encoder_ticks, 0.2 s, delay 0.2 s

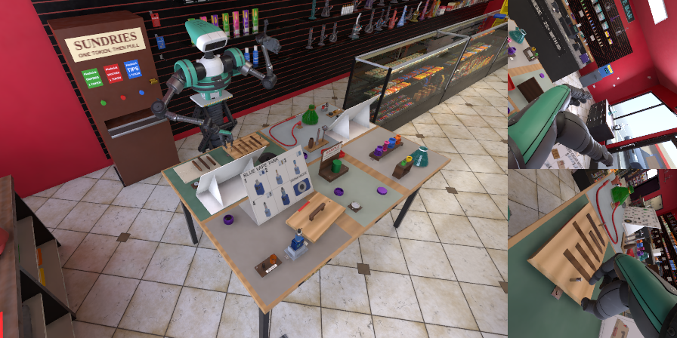R joints 27 60 -50 111 74 -41 -63, 432 -159 79, 41 -1 -91, 3 100 0, 14, tips 15 26 125, 15 67 126, 7 43 74, -10 40 66, -22 39 60. L joints 57 29 3 132 44 -88 120, 449 179 687, 56 -82 14, -83 -53 18, 96, tips 15 12 123, 21 -106 124, 4 -106 125, -13 -107 122, -28 -104 102. Torso joints 332. Base. Camera 1730 -935 1136, -61 46 -65, 62 79 -2
2358,2729,1482,3316,2893,1577,1334,14,15,26,125,15,67,126,7,43,74,-10,40,66,-22,39,60,2701,2380,2081,3551,2548,1049,3418,96,15,12,123,21,-106,124,4,-106,125,-13,-107,122,-28,-104,102,332,0,0,2048

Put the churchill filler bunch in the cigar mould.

2278,2888,1562,3252,3214,1580,1043,14,15,26,125,14,68,126,7,43,74,-10,40,65,-22,39,60,2702,2380,2081,3551,2548,1049,3419,96,15,12,123,21,-106,124,4,-106,125,-13,-107,122,-28,-104,102,332,0,0,2048
